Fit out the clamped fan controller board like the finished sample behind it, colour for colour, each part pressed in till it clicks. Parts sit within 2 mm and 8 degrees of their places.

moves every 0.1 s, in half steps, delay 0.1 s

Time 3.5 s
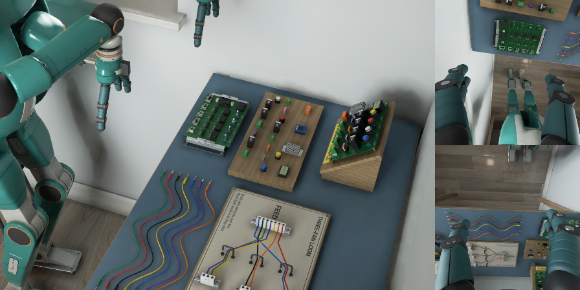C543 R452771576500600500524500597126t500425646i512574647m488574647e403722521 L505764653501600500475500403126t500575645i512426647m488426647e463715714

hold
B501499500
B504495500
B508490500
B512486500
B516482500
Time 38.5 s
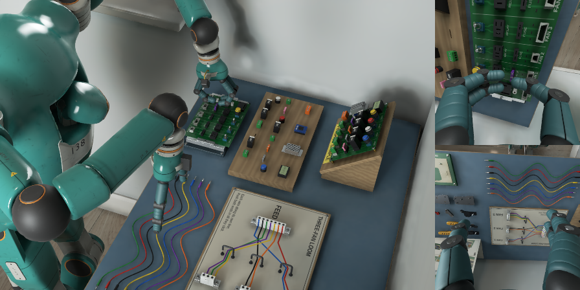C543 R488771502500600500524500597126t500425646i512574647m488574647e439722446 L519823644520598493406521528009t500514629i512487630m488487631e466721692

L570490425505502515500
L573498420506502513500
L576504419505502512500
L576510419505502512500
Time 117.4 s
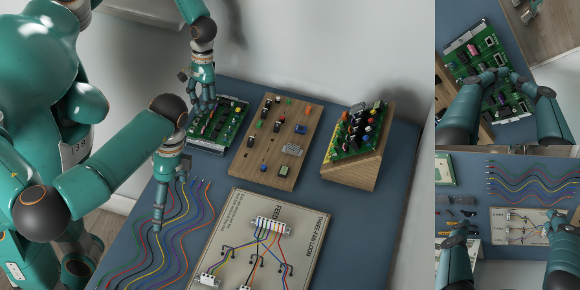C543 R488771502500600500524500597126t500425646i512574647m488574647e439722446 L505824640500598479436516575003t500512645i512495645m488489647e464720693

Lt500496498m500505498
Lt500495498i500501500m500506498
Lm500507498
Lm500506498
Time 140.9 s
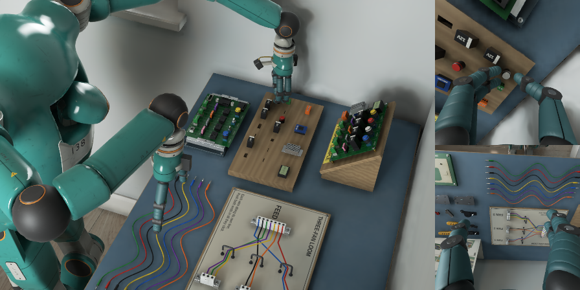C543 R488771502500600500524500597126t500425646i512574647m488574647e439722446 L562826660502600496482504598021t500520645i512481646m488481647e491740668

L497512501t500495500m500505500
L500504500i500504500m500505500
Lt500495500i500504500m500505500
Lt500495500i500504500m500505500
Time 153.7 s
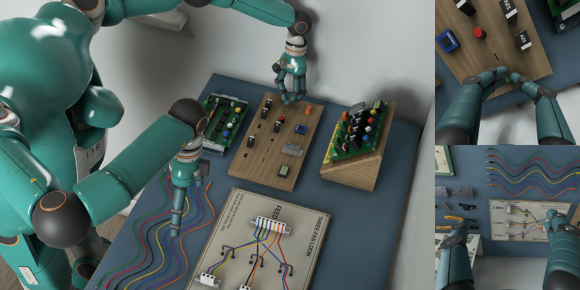C543 R497771499500600500524500597126t500425646i512574647m488574647e448722443 L569827658497598481437513577006t500514646i512493647m488488648e500745664

Lt500490497i500504498m500509497
L501494498t500491497i500504498m500509497
R500500500 L498480496m500510496
L485466491
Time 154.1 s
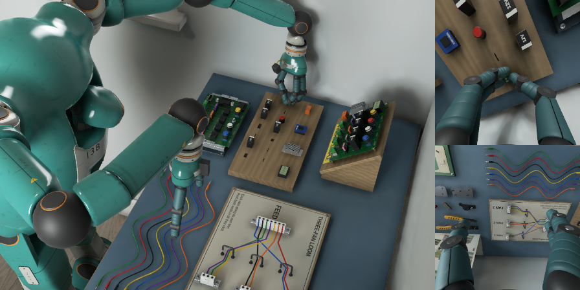C543 R497771499500600500524500597126t500425646i512574647m488574647e448722443 L569826657497598480437513577001t500511645i512497645m488488647e500744665

L467460485
L444464474m500511496e459436553
L424474464
L413482458
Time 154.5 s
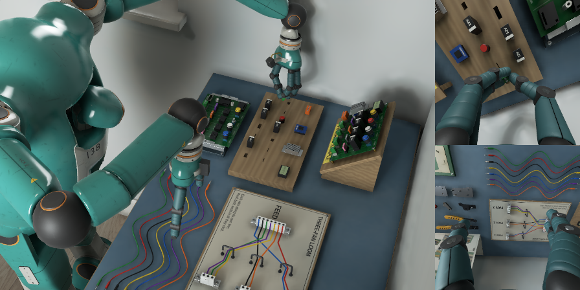C543 R497771499500600500524500597126t500425646i512574647m488574647e448722443 L562819654498598481437514577000t500510645i512498644m488488648e494734673

L408486455
L409492453
L409494453497500501500
L408498455
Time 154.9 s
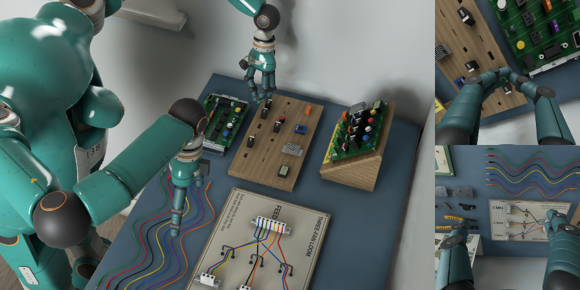C543 R497771499500600500524500597126t500425646i512574647m488574647e448722443 L543816645498598481437514577000t500510645i512498644m488488648e483725683

L408500455e464476521
L409502453500500500500
L409504453
L410510456499498502500
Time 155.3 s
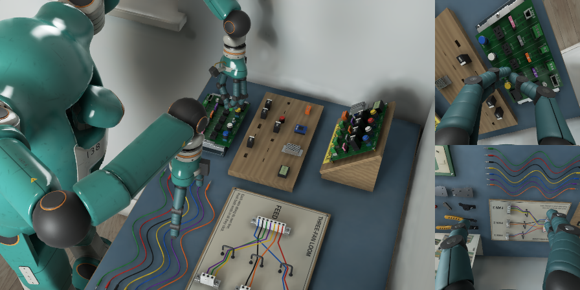C543 R497771499500600500524500597126t500425646i512574647m488574647e448721443 L523815635499598480437515576000t500510645i512498644m488488648e475720688

L415512459
L428514464
L440516472
L460518481
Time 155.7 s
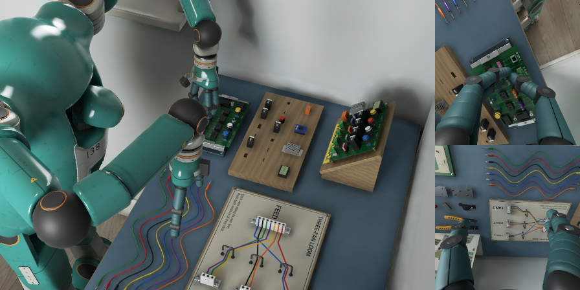C543 R497771499500600500524500597126t500425646i512574647m488574647e448722443 L505818626499598480436515576000t500510645i512498644m488488648e472720691

L477516488
L490510494
Lt500494498m500512495
hold
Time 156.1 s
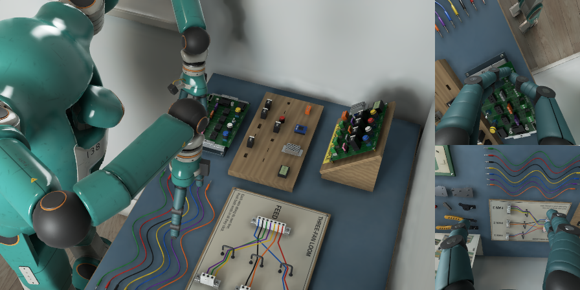C543 R497771499500600500524500597126t500425646i512574647m488574647e448722443 L499821623499598480436515575000t500510645i512498644m488488648e473722690

hold
L501502503504502498500
L501504503508502495500
L499504502
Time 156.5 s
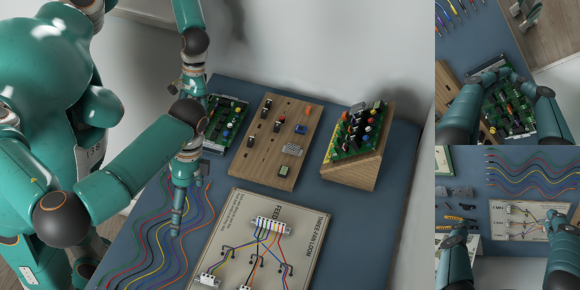C543 R497771499500600500524500597126t500425646i512574647m488574647e448721443 L499821623499598481437515576000t500511645i512498644m488489647e473722690

L499504502504500498500
L499506502
L500506500501500498500
L500508500
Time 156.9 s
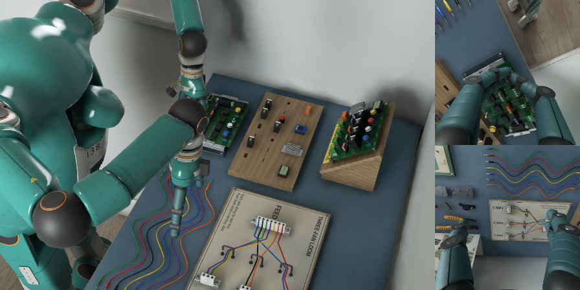C543 R497771499500600500524500597126t500425646i512574647m488574647e448721443 L499822623501599484437513577000t500511645i512498644m488489647e475722689

L500508500
L500508500
L500506500t500497498i500498501m500510496
Lt500499499i500497501m500508497
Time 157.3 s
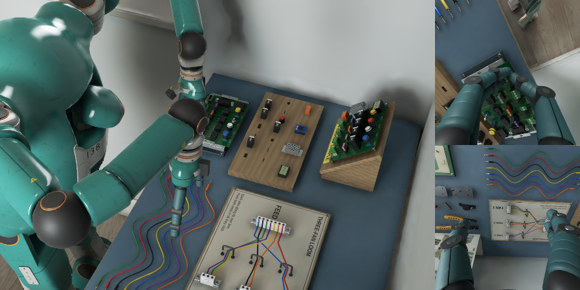C543 R497771499500600500524500597126t500425646i512574647m488574647e448722443 L499824623502599484437514577000t500511645i512498644m488489647e475723689

Lt500498499
Lt500496499i500499501m500509497
Li500501500
Lm500507498
Lt500499499i500500499m500502499
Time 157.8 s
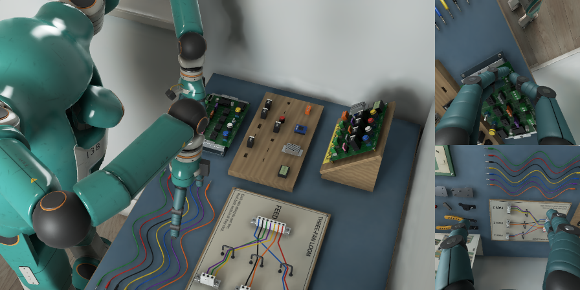C543 R497771499500600500524500597126t500425646i512574647m488574647e448722443 L499824623502599484437514577002t500512645i512495645m488489647e475723689

Lt500501500i500499500m500499500
Lt500503500i500497500m500498500
Lt500504500i500495501m500497500
Lt500505500i500495500m500496499
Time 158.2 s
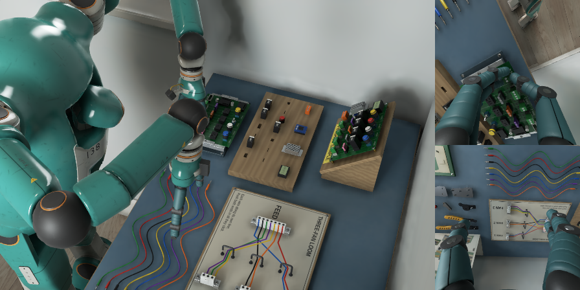C543 R497771499500600500524500597126t500425646i512574647m488574647e448722443 L499824623502599484437514577004t500513645i512495645m488487648e475723689

Lt500502500i500496500m500497500
L500500500t500501500i500494501m500498500
L500498500i500494501
L500490500i500495501
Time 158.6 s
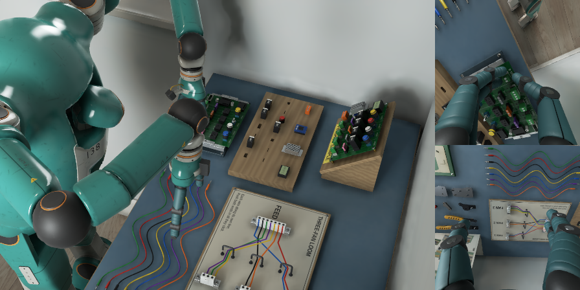C543 R497771499500600500524500597126t500425646i512574647m488574647e448721443 L499824623502599484437514577012t500516645i512490645m488484647e475723689

L503480499t500496500i500502501m500506499
L506480497508500498500
L508486495517500499500t500496500m500506499
L508494495519498500500t500495500i500505500m500505500
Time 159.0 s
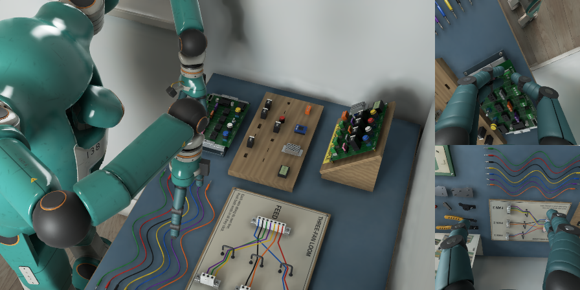C543 R497771499500600500524500597126t500425646i512574647m488574647e448721443 L499821623502599486437512577009t500514645i512488647m488487647e475722689

L509498496514498499500i500505500m500504500
L505504499509500501500t500496500i500505500m500504500
L500506500t500495500i500505500m500505500
L499510502t500498499i500502499m500501499
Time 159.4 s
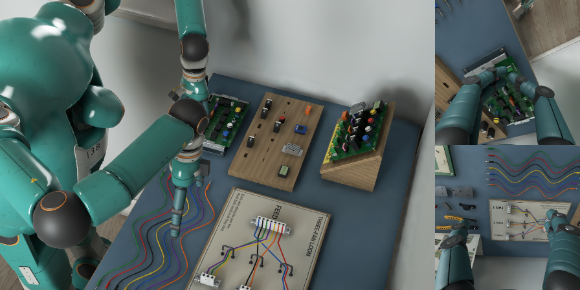C543 R497771499500600500524500597126t500425646i512574647m488574647e448722443 L501821622503600497437504577000t500509645i512493647m488492646e481723685

L499512502t500495498i500504498m500504498
L499516502t500492496i500507497m500507497e506498497
L499518502t500491497i500508497m500508498e506502497
L501520503t500492497m500507498
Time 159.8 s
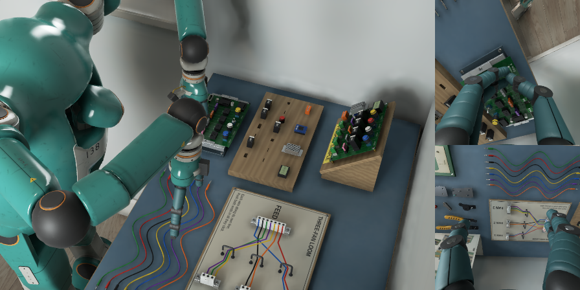C543 R496771499500600500524500597126t500425646i512574647m488574647e448722443 L500822623502600497437503577000t500505643i512496646m488496645e481723685

L501524503
L501526503
L502528501
hold
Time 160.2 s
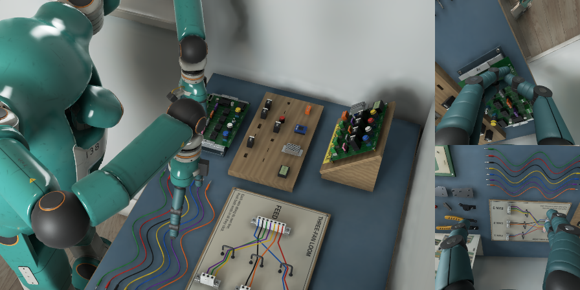C543 R496771499500600500524500597126t500425646i512574647m488574647e448722443 L500822624502600498437503578000t500502642i512496646m488497646e481723685

hold
L503514499
L504502500498498499500t500496500
L515490502498494499500t500501501i500502498m500501499
L529478506501488498500t500510502i500493499m500492500
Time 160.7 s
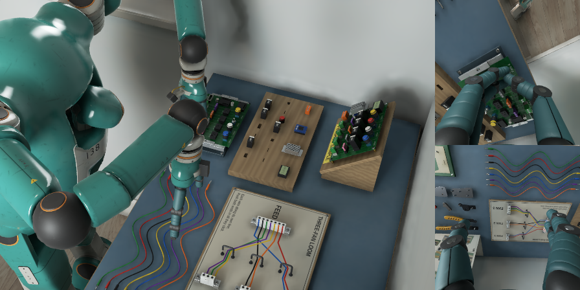C543 R497772499499600500524500597126t500425646i512574647m488574647e448722443 L500822624502600497436503577000t500502642i512496646m488497646e481723685

L556476515501482498500t500516503i500486501m500486501
L578486518500478500500t500515503i500486501m500486501
L593492520500478500500
L597496520500480500500t500504500
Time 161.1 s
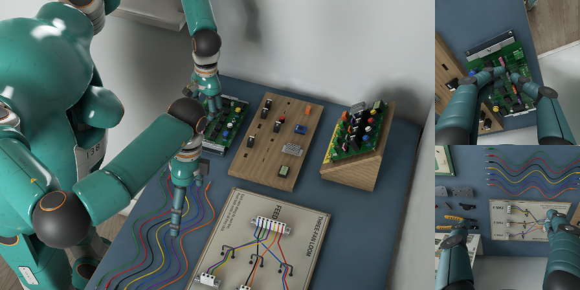C543 R497771499500600500524500597126t500425646i512574647m488574647e448722443 L511818626503600497427504569012t500515645i512486647m488486646e481721685

L597498520499480497500e525502478
L597500520501482498500e531504472
L597502520501482498500e534510469
L596508522500482500500e535518468
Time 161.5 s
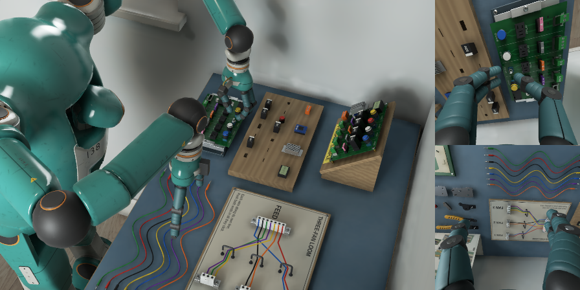C543 R497771499500600500524500597126t500425646i512574647m488574647e448721443 L532817631504600498418504557020t500519645i512481647m488482647e486722680

L596508522500482500500e537522466
L590506521499480497500e533522464
L576516517501480498500
L564512514499480497500
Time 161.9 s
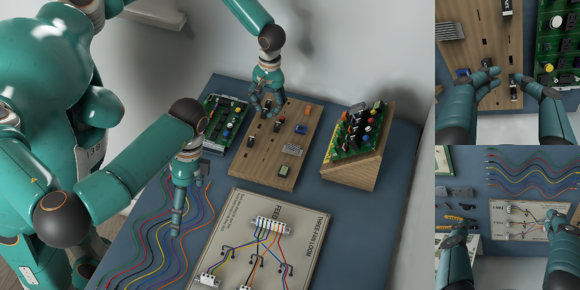C543 R497771499500600500524500597126t500425646i512574647m488574647e448722443 L552819635503600498411504545021t500519645i512481647m488482647e494727672

L539520509501484498500
L524518507501490498500
L510510503
L502504501500498500500
